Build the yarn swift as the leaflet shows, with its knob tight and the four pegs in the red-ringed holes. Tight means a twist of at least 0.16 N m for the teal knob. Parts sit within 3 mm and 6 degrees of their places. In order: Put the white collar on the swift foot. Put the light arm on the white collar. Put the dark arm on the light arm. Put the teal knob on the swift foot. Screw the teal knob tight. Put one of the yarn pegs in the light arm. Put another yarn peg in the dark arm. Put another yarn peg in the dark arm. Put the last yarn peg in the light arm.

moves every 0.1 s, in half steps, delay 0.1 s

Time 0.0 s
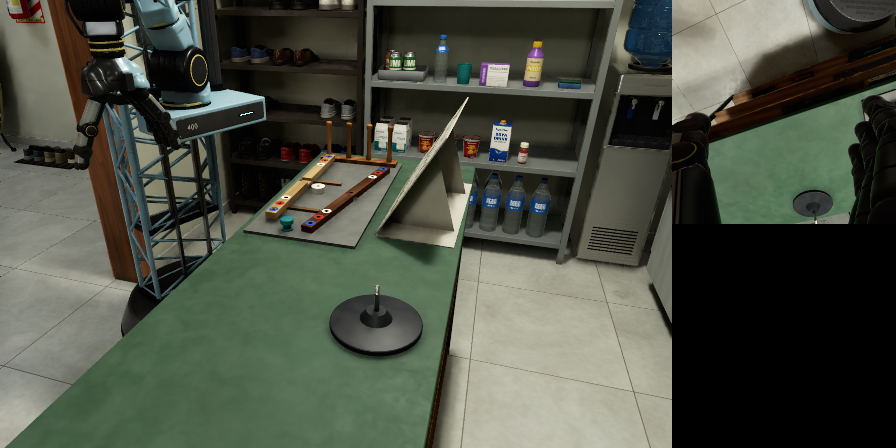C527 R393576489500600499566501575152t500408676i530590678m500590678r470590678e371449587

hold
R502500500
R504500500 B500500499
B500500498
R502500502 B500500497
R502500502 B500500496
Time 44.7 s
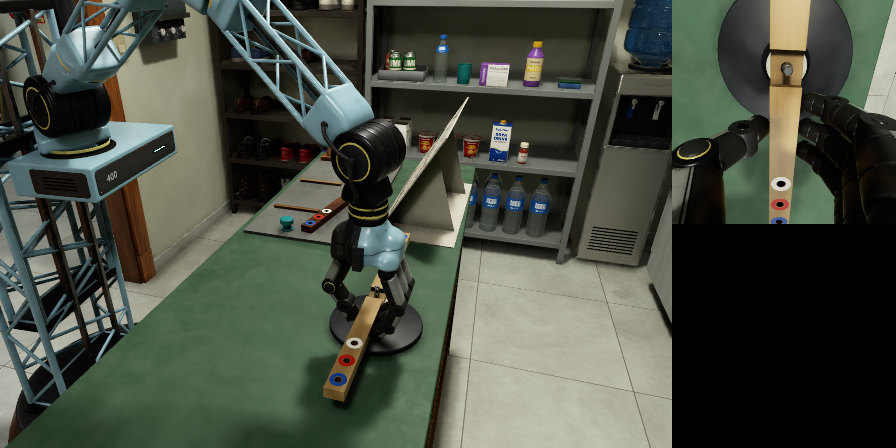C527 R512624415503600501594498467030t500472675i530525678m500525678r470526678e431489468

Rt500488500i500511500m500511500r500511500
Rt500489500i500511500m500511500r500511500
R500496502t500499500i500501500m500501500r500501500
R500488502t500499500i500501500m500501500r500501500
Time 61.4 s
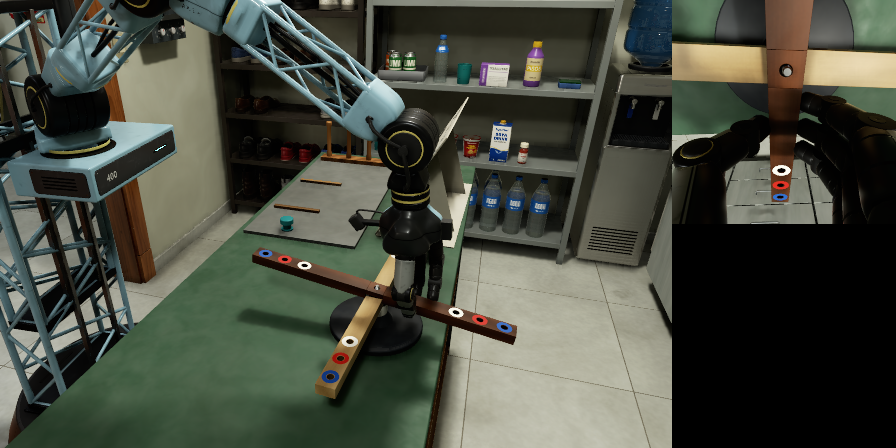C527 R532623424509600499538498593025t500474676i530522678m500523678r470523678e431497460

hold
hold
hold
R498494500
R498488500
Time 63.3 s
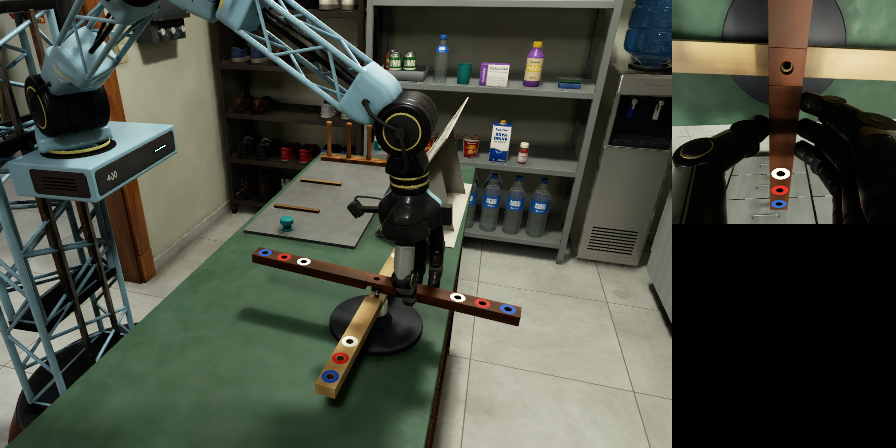C527 R531617424511599498538497592025t500474676i530522678m500523678r470523678e428493460

R500508502
R500508502500500500500
R500510500
R500508500
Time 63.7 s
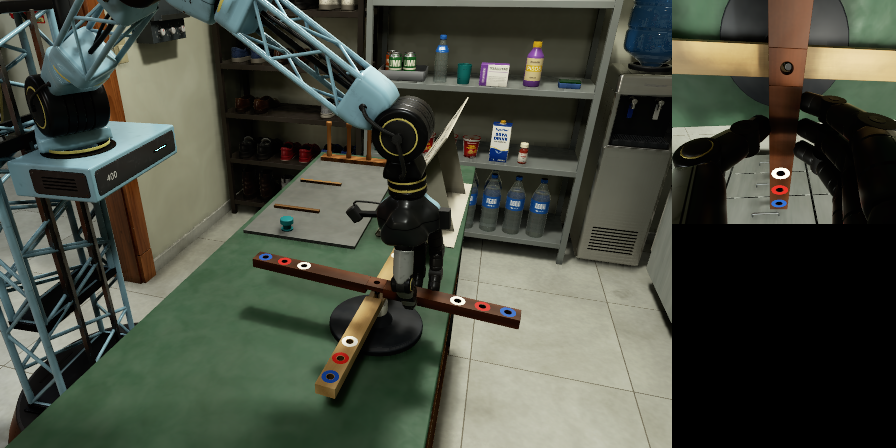C527 R531619424512599498538497592025t500474676i530522678m500523678r470523678e428494460

R500508500
R500508500
R500512500
R500514500
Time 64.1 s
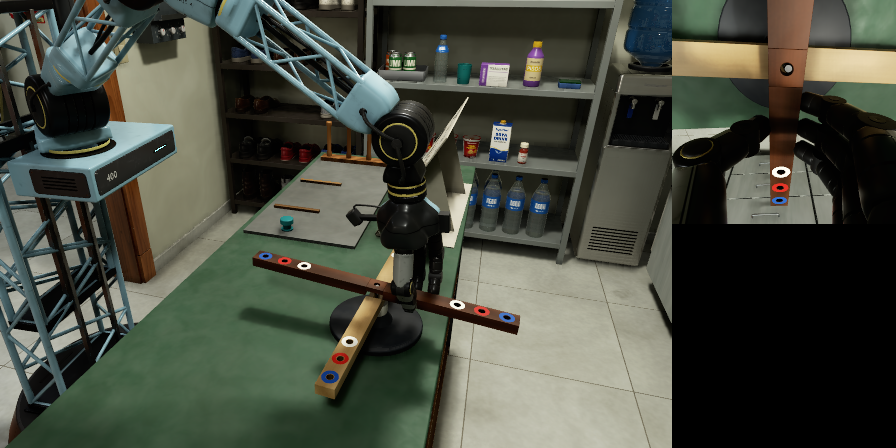C527 R532620424512599498538497592025t500475676i530522678m500523678r470523678e429495459

R498514500t500514495
R498512500
R498508500i500491497m500493498r500498500
R500506500
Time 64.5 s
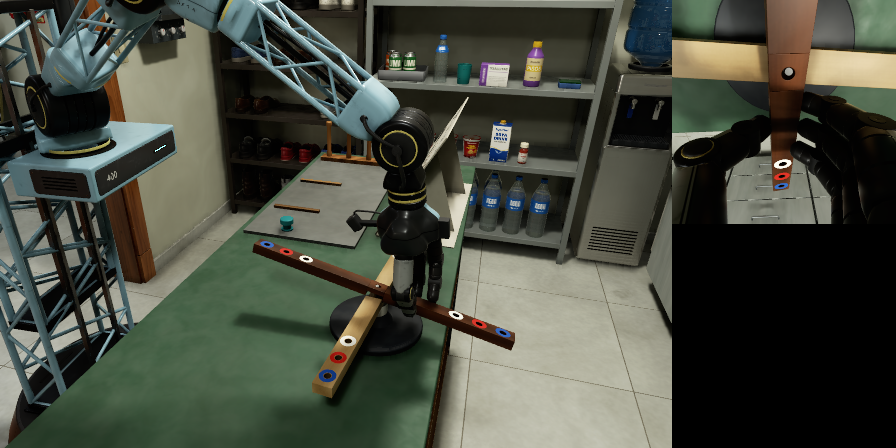C527 R532623424512599498538497592026t500476676i530522678m500524678r470519677e429496459

hold
hold
R500500500
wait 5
R500498500t500506498i500495499m500496499r500499500
Rt500499500i500499500m500499500r500499500
R500498500i500501500m500501500r500501500
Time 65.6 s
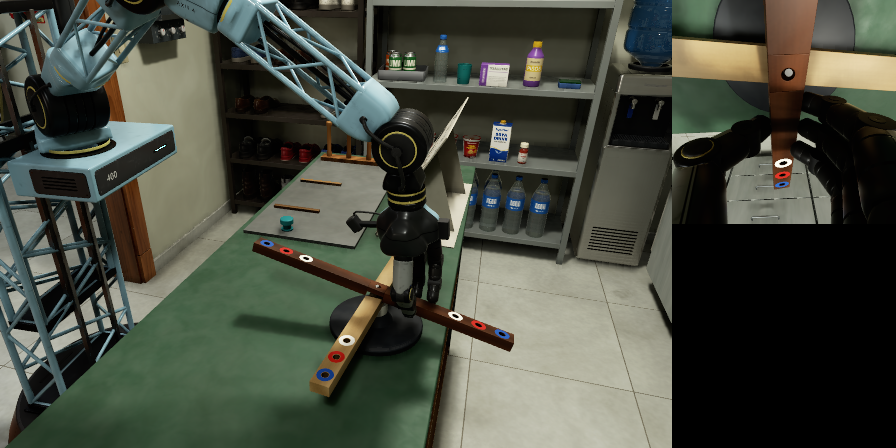C527 R532623424512599498538497592027t500475676i530523678m500525678r470519677e429496459

hold
Rt500499500i500501500m500501500r500502500
Rm500501500r500503500
Rt500497500i500503500m500504500r500503500
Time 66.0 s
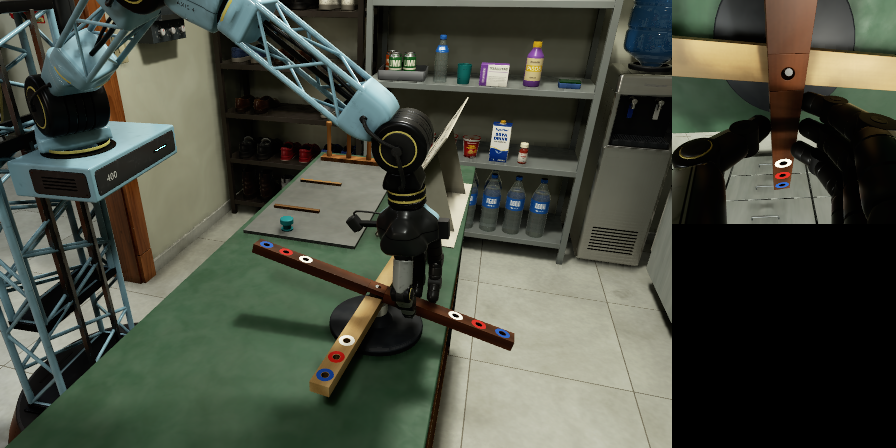C527 R532623424512599498538497592030t500473676i530524678m500527678r470521677e429496459

Rt500491502i500513502m500509501r500508503
Rt500476506i500540504m500526505r500537506
Rt500456505i500572494m500542503r500572498
Rt500445498i500578480m500545499r500580484
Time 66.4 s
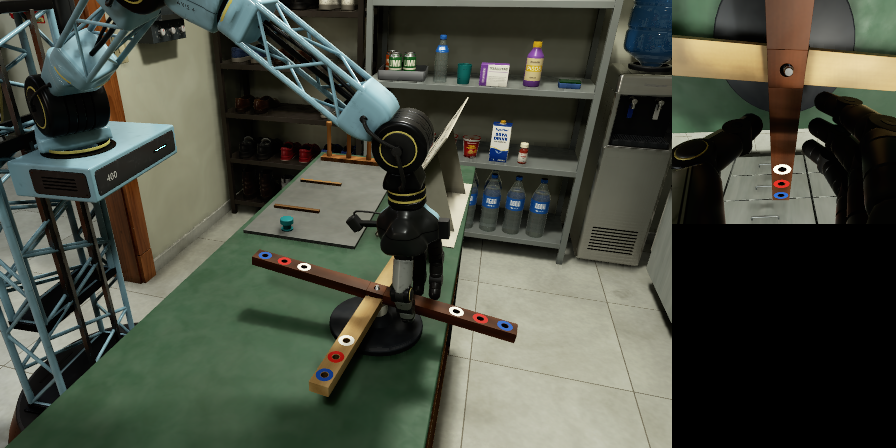C527 R532623424512599498538497593079t500451682i530566683m500553683r470560684e429496459

Rt500460496i500558476m500538495r500556481
Rt500475494i500526485r500526486
Ri500512491r500516489
Rt500493497r500512491
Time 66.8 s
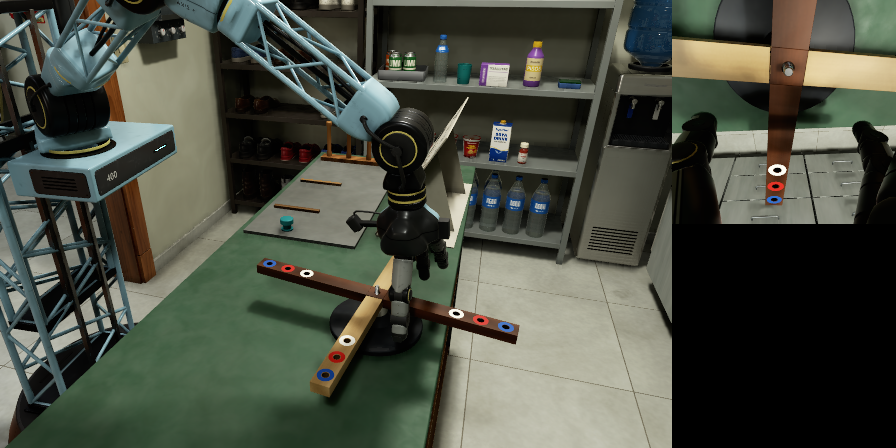C527 R532623424512599498538497593152t500411677i530621660m500590679r470616664e429496459

R500498500t500497499m500500499
R500492500t500502499m500496499
R498484500t500507500m500492500
R496466506t500510500m500491500
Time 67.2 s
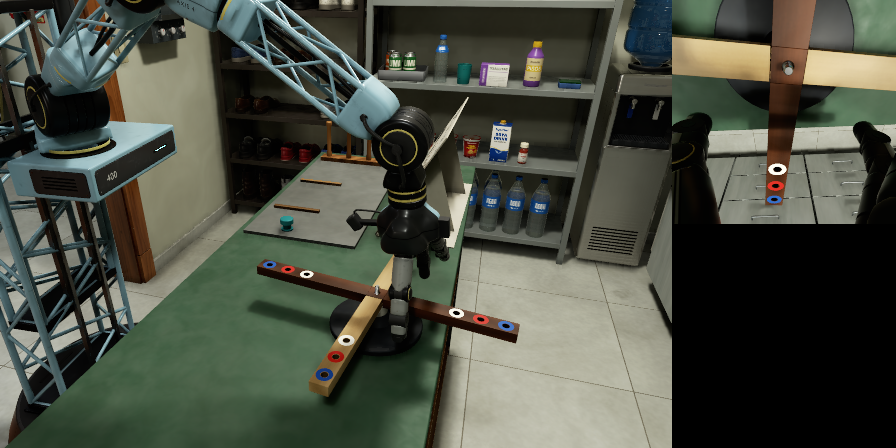C527 R531620424512599498538497592147t500414676i530624657m500584678r470624658e429495459

R491448516500498500500t500510500m500490500
R478442537t500509500m500490500
R463450560500498502500t500507499m500490499
R452468580500496502500t500506499m500490500
